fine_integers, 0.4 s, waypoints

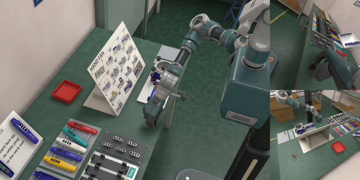R 369 -28 774, 0 0 -100, 34 94 0, 20, tips 15 26 125, 24 62 126, 7 61 126, -10 40 66, -21 39 60. Base. Camera 181 906 1963, 21 -66 -72, -94 -35 5
36866,-2755,77450,5474,30917,-56,2047,1502,2575,12461,2379,6192,12598,663,6053,12566,-976,4034,6617,-2106,3876,5964,0,0,0

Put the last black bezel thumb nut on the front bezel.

36830,-2996,78149,5474,30917,-57,325,1600,3835,12155,2280,5704,12447,612,5798,12420,-971,4027,6141,-2008,3931,5535,16,17,-2
